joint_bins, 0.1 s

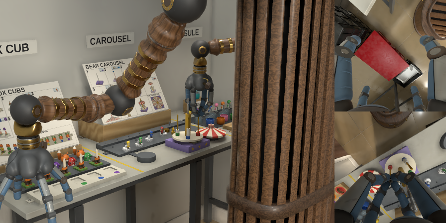R joints 65 71 -109 121 64 -84 41, 531 -269 961, 1 0 -100, 94 33 1, 9, tips 0 -14 179, 15 0 179, 0 15 178, -13 0 179. L joints -4 42 101 116 -42 -102 -23, 249 653 901, 0 0 -100, 0 -100 0, 195, tips 0 110 179, 110 0 179, 0 -110 179, -110 0 179. Torso joints 485. Base. Camera -886 1140 1487, 73 -63 -25, -65 -76 0

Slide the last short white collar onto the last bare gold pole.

128 127 127 127 126 129 129 0 128 128 128 128 128 128 128 128 128 128 128 128 128 128 128 128 128 128 128 255 128 128 128 128 128 128 128 128 128 128 128 128 128 128 128 128
